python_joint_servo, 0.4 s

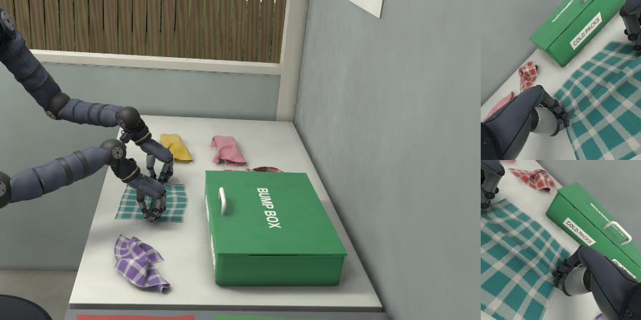R joints 29 13 -42 86 9 -68 33, 585 -67 16, 0 0 -100, 99 15 0, 1, tips 15 36 125, 22 51 126, 4 52 126, -13 47 121, -27 49 109. L joints 26 22 -36 91 15 -67 31, 582 150 17, 0 0 -100, -100 10 0, 1, tips 16 -35 126, 21 -49 125, 3 -51 126, -13 -47 122, -28 -49 109. Torso joints 748. Base. Camera 773 -1542 832, 3 92 -39, 100 0 8
right.servo_j([0.514, 0.231, -0.726, 1.501, 0.165, -1.195, 0.583])
right.gripper.move(0.001)
right.move_thumb(0.015, 0.036, 0.125)
right.move_index(0.022, 0.051, 0.126)
right.move_middle(0.004, 0.052, 0.126)
right.move_ring(-0.013, 0.047, 0.121)
right.move_little(-0.027, 0.049, 0.109)
left.servo_j([0.451, 0.391, -0.634, 1.590, 0.256, -1.170, 0.541])
left.gripper.move(0.001)
left.move_thumb(0.016, -0.035, 0.126)
left.move_index(0.021, -0.049, 0.125)
left.move_middle(0.003, -0.051, 0.126)
left.move_ring(-0.013, -0.047, 0.122)
left.move_little(-0.028, -0.049, 0.109)
torso.move(0.748)
base.move(0.000, 0.000, 0.000)

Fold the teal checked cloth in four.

right.servo_j([0.524, 0.224, -0.726, 1.473, 0.166, -1.184, 0.578])
right.gripper.move(0.000)
right.move_thumb(0.015, 0.049, 0.121)
right.move_index(0.021, 0.044, 0.123)
right.move_middle(0.004, 0.050, 0.124)
left.servo_j([0.459, 0.386, -0.635, 1.565, 0.258, -1.161, 0.534])
left.gripper.move(0.000)
left.move_thumb(0.015, -0.050, 0.121)
left.move_index(0.020, -0.045, 0.123)
left.move_middle(0.004, -0.048, 0.124)
left.move_ring(-0.013, -0.048, 0.122)
